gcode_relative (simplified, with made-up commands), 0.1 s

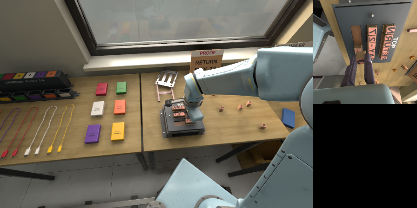R 317 305 127, 2 0 -100, 59 80 1, 18. Base. Camera -4 229 628, 45 35 -82, 62 -78 0

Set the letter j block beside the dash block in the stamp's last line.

G91 G1 X-3.4 Y-0.2 Z-3.8 A0.0 B0.0 C-2.1 S12.4
